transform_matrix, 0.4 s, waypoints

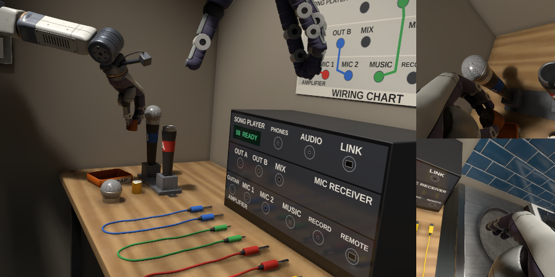R 642 -1 350, 0 0 -100, 100 0 0, 96, tips 15 -12 123, 21 106 124, 4 106 125, -13 107 122, -28 104 102. L 416 631 196, 0 0 -100, -38 -93 0, 19, tips 16 -31 123, 24 -66 125, 6 -65 125, -10 -41 58, -21 -40 52. Camera 583 -385 334, 5 98 -17, 100 -4 6
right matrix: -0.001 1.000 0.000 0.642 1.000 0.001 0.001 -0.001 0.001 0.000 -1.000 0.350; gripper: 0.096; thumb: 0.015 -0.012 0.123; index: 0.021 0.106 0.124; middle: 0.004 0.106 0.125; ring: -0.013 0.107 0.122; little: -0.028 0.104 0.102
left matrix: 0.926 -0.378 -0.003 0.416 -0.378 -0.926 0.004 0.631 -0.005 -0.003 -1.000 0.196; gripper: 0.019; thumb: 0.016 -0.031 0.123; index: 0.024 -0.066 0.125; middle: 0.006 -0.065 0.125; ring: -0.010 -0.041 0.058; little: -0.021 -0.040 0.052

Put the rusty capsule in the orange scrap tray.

right matrix: -0.002 1.000 0.000 0.643 1.000 0.002 0.000 -0.001 0.000 0.000 -1.000 0.350
left matrix: 0.714 -0.700 -0.001 0.362 -0.700 -0.714 0.001 0.659 -0.001 0.000 -1.000 0.106; gripper: 0.004; thumb: 0.018 -0.058 0.112; index: 0.022 -0.051 0.120; middle: 0.006 -0.052 0.119; ring: -0.010 -0.042 0.057; little: -0.022 -0.042 0.051
